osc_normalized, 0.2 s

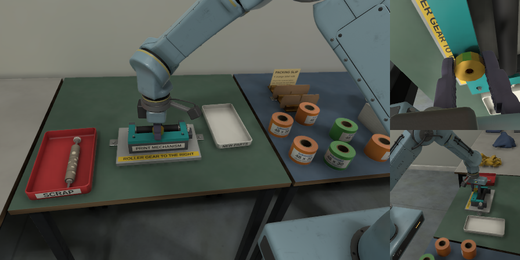R 437 409 76, -1 -1 -100, 99 -15 -1, 28. Camera -63 432 510, 75 -18 -64, -18 -98 7

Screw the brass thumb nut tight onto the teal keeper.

[0.015, 0.034, 0.000, -0.006, -0.017, -0.671, 0.49]
